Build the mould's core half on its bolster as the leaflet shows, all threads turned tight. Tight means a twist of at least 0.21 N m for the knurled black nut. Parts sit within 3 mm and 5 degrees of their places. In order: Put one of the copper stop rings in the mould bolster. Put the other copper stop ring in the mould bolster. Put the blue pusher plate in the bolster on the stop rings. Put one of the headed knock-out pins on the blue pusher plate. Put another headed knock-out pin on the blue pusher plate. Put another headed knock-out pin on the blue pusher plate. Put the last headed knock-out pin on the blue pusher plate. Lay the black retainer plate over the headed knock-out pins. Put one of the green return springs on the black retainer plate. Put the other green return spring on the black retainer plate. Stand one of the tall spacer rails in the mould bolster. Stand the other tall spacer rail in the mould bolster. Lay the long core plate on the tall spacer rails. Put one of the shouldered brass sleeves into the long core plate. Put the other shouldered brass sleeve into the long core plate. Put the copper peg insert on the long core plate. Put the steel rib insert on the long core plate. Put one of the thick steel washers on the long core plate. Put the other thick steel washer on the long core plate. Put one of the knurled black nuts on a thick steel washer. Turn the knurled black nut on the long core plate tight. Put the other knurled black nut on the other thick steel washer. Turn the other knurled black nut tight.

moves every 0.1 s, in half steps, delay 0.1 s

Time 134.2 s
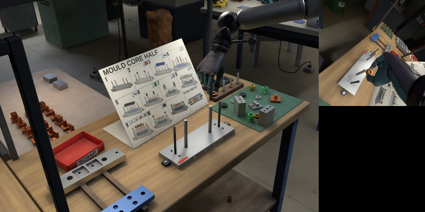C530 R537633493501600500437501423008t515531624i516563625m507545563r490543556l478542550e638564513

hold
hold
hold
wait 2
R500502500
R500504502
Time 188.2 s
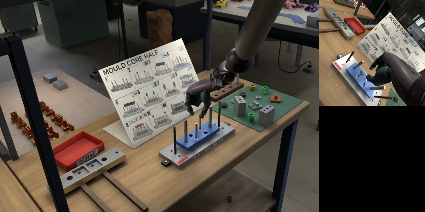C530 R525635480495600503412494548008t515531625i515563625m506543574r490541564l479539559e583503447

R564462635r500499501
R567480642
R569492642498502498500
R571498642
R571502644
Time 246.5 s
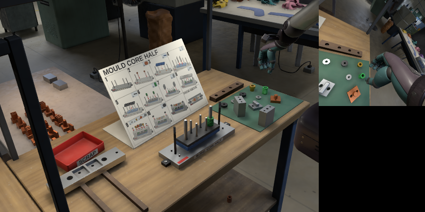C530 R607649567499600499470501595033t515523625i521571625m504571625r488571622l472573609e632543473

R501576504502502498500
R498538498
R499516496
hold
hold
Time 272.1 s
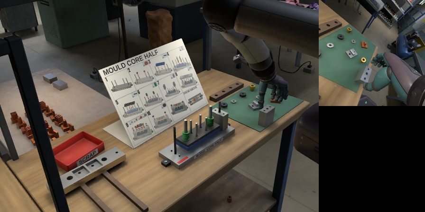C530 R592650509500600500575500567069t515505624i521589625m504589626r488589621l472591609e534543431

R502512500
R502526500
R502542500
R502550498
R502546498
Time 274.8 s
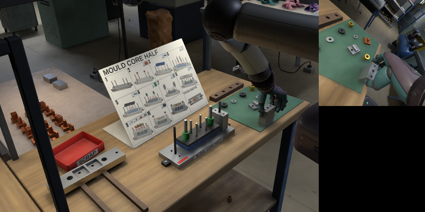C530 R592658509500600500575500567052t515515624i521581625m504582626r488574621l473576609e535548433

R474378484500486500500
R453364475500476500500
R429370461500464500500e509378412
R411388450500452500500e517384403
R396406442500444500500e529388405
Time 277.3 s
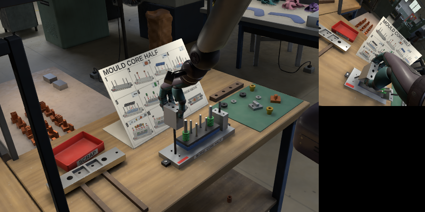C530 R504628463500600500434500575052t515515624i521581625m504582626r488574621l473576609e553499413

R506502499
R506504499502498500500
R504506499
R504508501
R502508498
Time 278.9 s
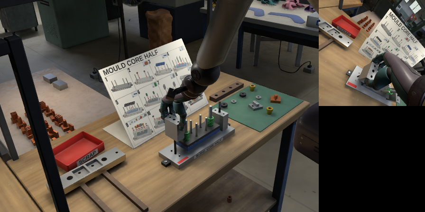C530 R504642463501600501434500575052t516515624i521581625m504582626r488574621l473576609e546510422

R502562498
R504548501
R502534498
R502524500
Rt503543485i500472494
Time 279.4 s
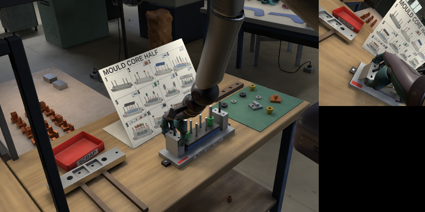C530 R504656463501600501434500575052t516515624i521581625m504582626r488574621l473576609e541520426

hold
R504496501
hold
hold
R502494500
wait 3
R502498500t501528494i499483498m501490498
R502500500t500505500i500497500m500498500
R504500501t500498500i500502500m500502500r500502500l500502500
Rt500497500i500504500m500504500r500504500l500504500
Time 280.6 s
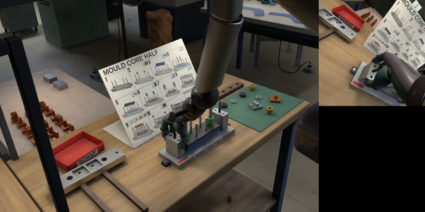C530 R504657463500600501434499575055t515512625i521582626m504582626r488574621l473576609e541521426

Rt500491499i500508500m500508500r500511500l500510500
Rt500489499i500510500m500509500r500513500l500512499
Rt500492500i500505500m500504500l500510499
Rt500499500i500499500m500500499
Ri500497500m500498500
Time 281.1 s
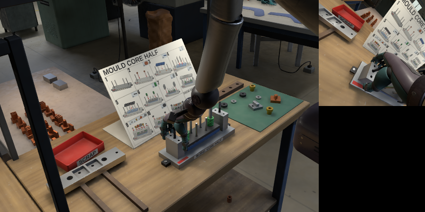C530 R504657463500600501434500575073t515502624i521590626m504590625r488588621l473591609e541521426

Rt500503500
R502490498
R502472498
R500444498t500501500
R494410497
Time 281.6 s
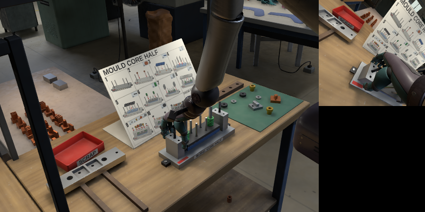C530 R504653463500600501434500575069t515505624i521588626m504589626r488589621l473591609e543517425

R475392492
R438398482
R401422471
R372454464
R358480460500502500500
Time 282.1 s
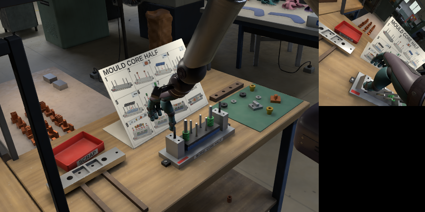C530 R489634460500600501434500575069t515505624i521588626m504589626r488589621l473591609e542509405

R355498457
R353508457500500502500
R355516457
R358528460
R362542461
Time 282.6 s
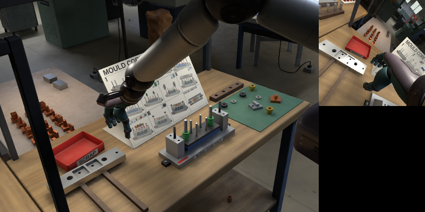C530 R456637451500600500434500575069t515505624i521588626m504589626r488589621l473591609e528532383

R374562462
R397584470
R429596477
R461584488
R486558496
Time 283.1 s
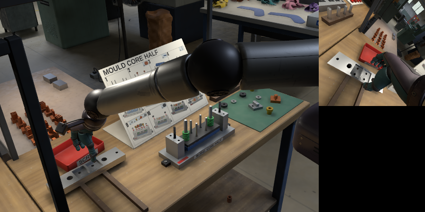C530 R434654445501600500434500575069t515505624i521588626m504589626r488589621l473591609e523563385

R498528500
hold
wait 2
R504496501
R504500501
R504508499
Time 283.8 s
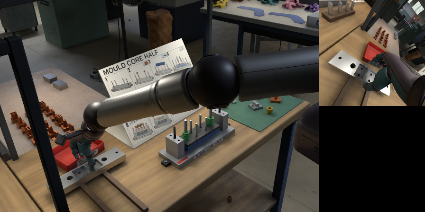C530 R433658445500600500434500575069t515505624i521588626m504589626r488589621l473591609e523566386

R504522499
R504534499
R504540499
R504534499
R504522501
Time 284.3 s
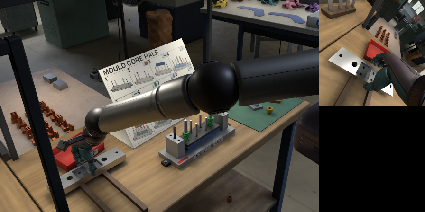C530 R434665445500600500434500575069t515505624i521588626m504589626r488589621l473591609e523572388

R504510501
hold
hold
hold
Rt500506501i500496500m500495500r500495500l500494501
hold
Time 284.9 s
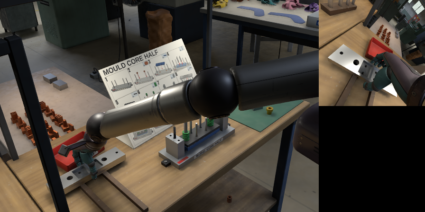C530 R434667445500600500434500575067t515506624i521588626m504588626r488588621l473590609e523574388

Rt500505500i500496500m500495500r500495500l500494500
Rt500503500i500496500m500495500r500495500l500496500
Rt500497500i500496500m500495500r500495500l500496500
Ri500495500m500495500r500495500l499495500
Ri500495500m500500499r499500500
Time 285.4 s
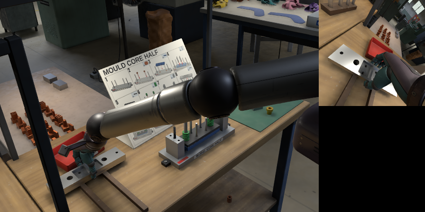C530 R434667445500600500434500575058t515508625i521581626m504581626r488580622l473581609e523574389

Ri500495500r500501500l500496500
Rt500503500i500498500m500498500r500499500
Rt501521498i500489498m500493499r500497500l500498500
Rt502538492i499481496m500488498r500495500
Rt503545487i499476494m500487496r500494499
Rt503543488m500487497r500494499
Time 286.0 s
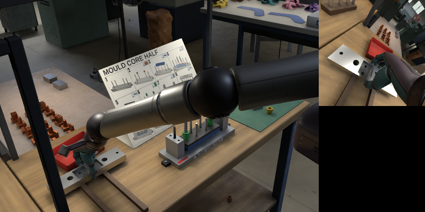C530 R434667445500600500434500575052t515512625i520578625m504579625r487579622l472576609e523574388

R502492500t504545486i500473493m500483496r501493499l500496500
R502484500
R504472501
R506446501
R516410504
R533378511
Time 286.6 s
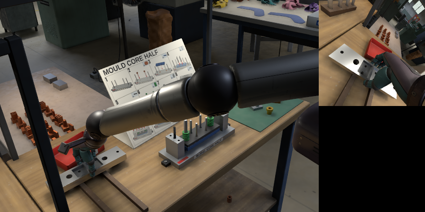C530 R434662446500600500434500575052t517512625i521578625m504578625r488577621l473572609e523567386

R556368521t500545485r500494499e507368469
R580374531e517358480
R601392540e526358500
R616410546e535358524
R626428550
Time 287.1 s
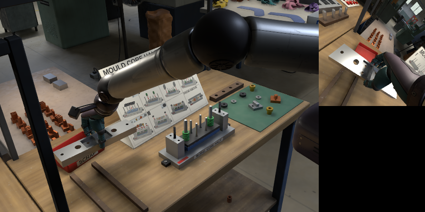C530 R449637451499600500434499575052t517511624i521578625m504578625r487577622l473572609e527535384

R632444551
R636456553
R637464553
R639472556
R641480556t500545486m501484496
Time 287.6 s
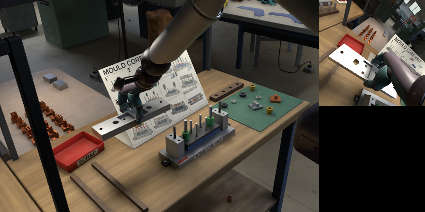C530 R478627463500600500434499575052t517511624i521578625m503578625r487577622l473572609e541509402

R641486556
R641490556
R641492556
R636502553
R624524549
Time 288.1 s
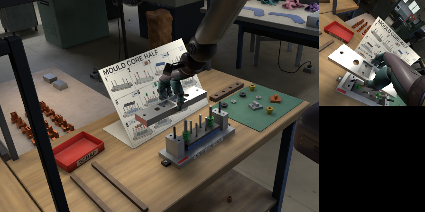C530 R509626475500600501434499575052t516511624i521578625m504578625r487578622l473572609e564497428

R601542540
R563550524
R529540510
R508522499
R504506499500502500500
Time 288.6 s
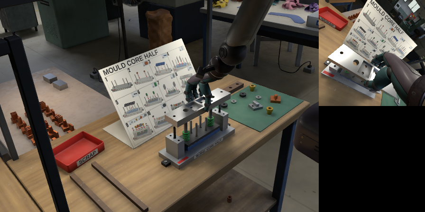C530 R525635481500600500434500575052t516511624i521578625m504578626r487578622l473572609e573502443

hold
hold
hold
R502494500500498500500
R497496504500496498500
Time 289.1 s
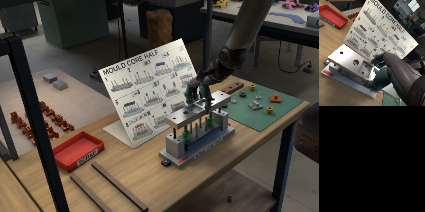C530 R525636481500600500434500575052t516511624i521578625m504578626r487578622l473572609e572502443

R497498506t500545486
R499504504
R502506502
R502508500
R502506500
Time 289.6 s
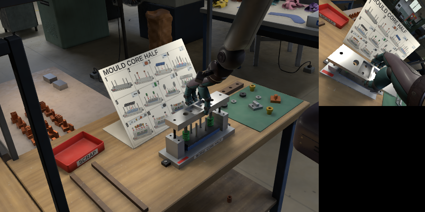C530 R524638482501600500433500574052t514511624i521578625m504578626r487578622l473572609e571504444

R502508498
R502508498
R502508498m501484495l500498500
R502508500
R504506501
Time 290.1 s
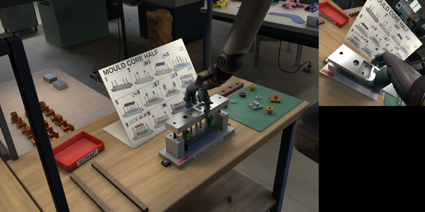C530 R524641482501600500433500574052t515511624i521578625m505578625r487578622l472571609e570506446

R504508499
R504508499
R502508498t502546486l500501500
R502508500
R502508500
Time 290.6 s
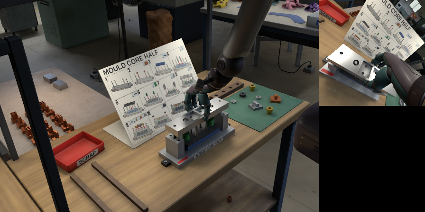C530 R524644482501600500433500575052t515511624i521578625m505578625r487578622l473571609e569509447

R502508500
R502508498500498500500l500499500
R502508498
R502508498
R502508500
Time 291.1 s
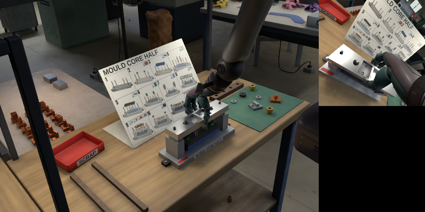C530 R524647482501600500433500574052t515511624i521578625m505578625r487578622l473571609e569511449

R502508500
R504508501
R504506499
hold
hold
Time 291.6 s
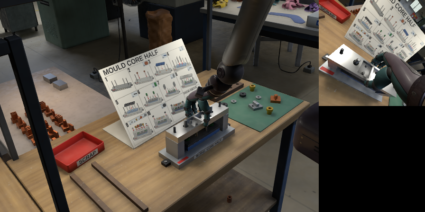C530 R524649482501600500433500574052t515511624i521578625m505578625r487578622l473571609e568513450

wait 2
R502500498t501529495i499484497m500490498r500496499l500501500
Rt500505500i500497500m500498500r500499500l500501500
Rt500498500i500502500m500502500r500502500l500502500
Rt500497500i500504500m500504500r500504500l500504500
Rt500493499i500508500m500508500r500508500l499511500
Rt500491499i500513500m500512500r500512500l500518500
Rt500495500i500508500m500507500r500507500l501514500
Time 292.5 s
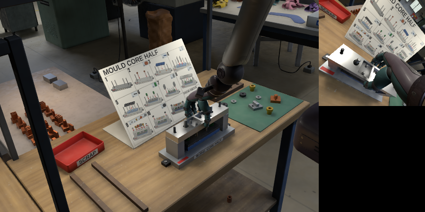C530 R524649482501600500433500574064t515505624i521584626m504584626r487584622l472578610e568513451

Rt500500501i500502500
Rt500503501l500502499
Rt500504500
R502494500
R502484500l501500500
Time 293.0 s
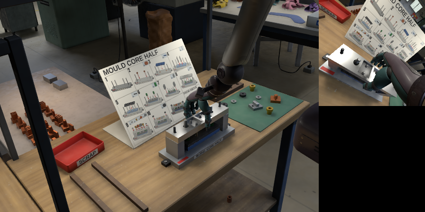C530 R524649482501600500433501574069t515505625i521588626m504589626r487589622l472590609e568513451

R502474500l501499501
R504468499
R504470499l499500500
R504480499l499501500
hold
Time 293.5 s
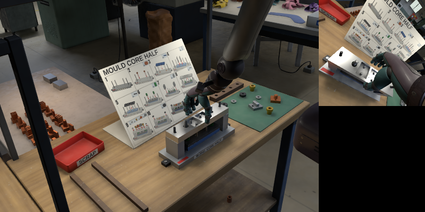C530 R525644482501600500433500574069t515505624i521588626m504589626r487589622l473588609e570509448

hold
hold
hold
Rt500497500i501504500m500501500r500496500
Rt500491500i501510500m500507500r500477493l502486502
Rt500485499i502515499m501513500r502455472l506459493
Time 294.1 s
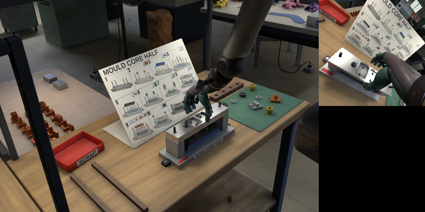C530 R525644482501600500433501574074t515503624i522592626m504591626r487583621l472588610e570509448

Rt500485499i502510500m502515500r503457454l508448469
Ri502508499r503475453l505464451
Rl502488459
Rm500502499l499501481
Rl500501496
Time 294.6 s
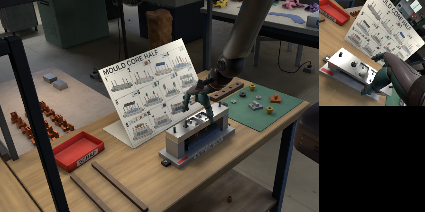C530 R525644482501600500433500574096t515488623i524604625m506606626r490540567l479538562e570509448

Rr500500499l500500498
hold
Rt500506501i500497500m500496500l500501498
R504488501t500517501i500488500m500487500
R506474501t500517501m500487500
R526456512500502500500t500514500i500493499m500487500
R551444526500504500500t500514500i500492499m500487500
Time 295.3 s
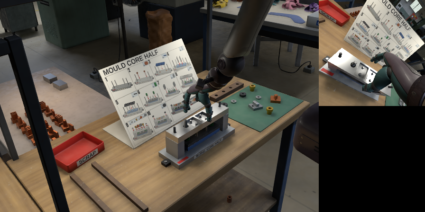C530 R525641483501600500433500574075t515504624i524592626m506594625r490540566l478539560e572506446

R578452542500508502500t500515500i500488500m500488500
R597468555500508502500t500509500i500488500m500488500
R608488561500508500500t500505500i500488500m500488500
R611496566500508500500t500502500i500495500m500495500
R614502564500510500500i500495500m500496500
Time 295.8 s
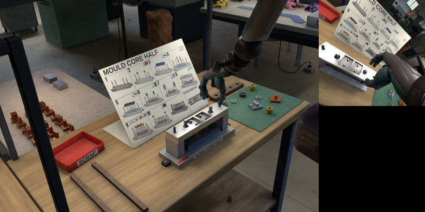C530 R543634493501600500437500578044t515518624i524577625m506576625r490540566l478539560e591501451

R614504562500510502500t500502500i500496500m500498500
R612506562500508500500t500501500i500499500m500499500
R612510564500508500500t501514498i499493499m500493499r500500498l500500498
R610514563500508500500t500504500i500498500m500498500r500500499l501500500
R610520561500510502500t501517496i499490498m500492498r500500498l501500498
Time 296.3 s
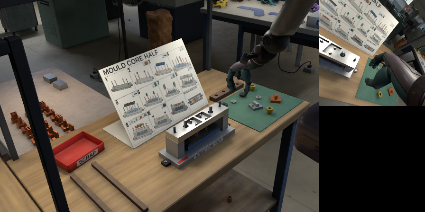C530 R568635507501600500442500582031t516525624i523571625m506571625r490540565l478539559e615505458

R608528559500510502500t499494501i501502501m500502501r500500501l500500501
R606536559500510500500
R600548558500508500500t499490502i501506501l500500501
R593562553502508500500m500502500
R575576540
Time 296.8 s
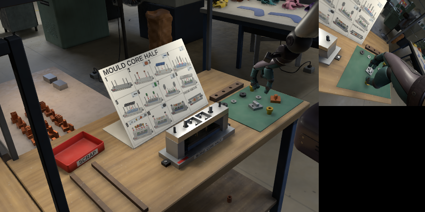C530 R591643520500600499448500585035t515522624i524572626m506572625r490540566l479539560e637518462

R552584528502504500500
R528574514
R511554506
R502528498
R500512498
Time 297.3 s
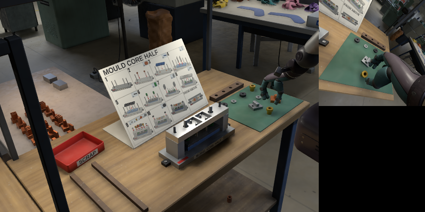C530 R601659525500600500450500587036t515522624i524573625m506572625r490540566l479539560e644532466

hold
hold
hold
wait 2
R497496495
hold
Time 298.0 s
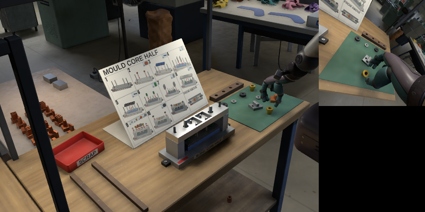C530 R601660525500600500450500587036t515522624i524573625m506572625r490540566l479539560e644532466

R497498495
hold
hold
R500506498
R500514498
R500526498
